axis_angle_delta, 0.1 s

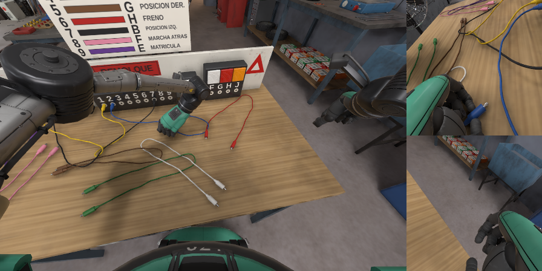R 430 -346 141, 20 16 -97, 64 -77 0, 13, tips 17 27 106, 17 67 107, 6 44 74, -9 40 66, -21 39 59. L 514 137 -4, 19 18 -96, 65 -76 -1, 4, tips 18 -32 106, 18 -59 108, 6 -43 74, -10 -40 66, -21 -39 60. Base. Head 0 46. Camera 127 0 452, 61 0 -79, 0 -100 0

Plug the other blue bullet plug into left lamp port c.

right position: 0.0 0.0 0.0; gripper: 1.3; index: 0.0 0.0 0.0; middle: 0.0 0.0 0.0; ring: 0.0 0.0 0.0; little: 0.0 0.0 0.0
left position: 0.0 -0.1 0.6; rotation: 0.83 0.55 -0.06 0.1; gripper: 0.0; thumb: 0.2 -1.4 -0.8; index: 0.3 1.3 -0.9; middle: 0.0 0.0 -0.2; ring: 0.0 0.0 -0.2; little: 0.0 -0.1 -0.2
